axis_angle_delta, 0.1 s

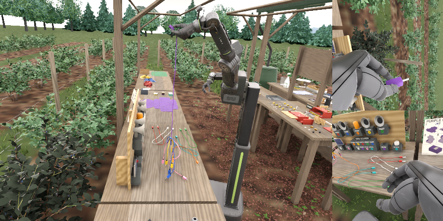R 268 -376 1180, -36 66 -66, 93 33 -17, 21, tips 12 23 105, 18 56 105, 3 57 105, -10 57 102, -23 58 92. L 409 611 1745, 92 -39 11, -33 -57 75, 2, tips 15 -29 104, 14 -49 106, 5 -38 52, -8 -36 47, -18 -35 43. Base. Camera 108 1770 1739, 24 -90 -35, -96 -28 5

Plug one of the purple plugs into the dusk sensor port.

right position: 0.0 0.0 0.0; rotation: 0.75 0.66 0.10 0.1; gripper: 2.1; thumb: 0.0 0.0 0.0; index: 0.0 0.0 0.0; middle: 0.0 0.0 0.0; ring: 0.0 0.0 0.0; little: 0.0 0.0 0.0
left position: 0.0 0.0 0.1; rotation: -0.44 -0.03 0.90 0.1; gripper: 0.0; thumb: 0.3 -2.0 -0.8; index: 0.4 2.1 -1.1; middle: 0.0 0.0 0.0; ring: 0.0 0.1 -0.1; little: 0.0 0.0 0.0
base: 0.0 0.0 0.0
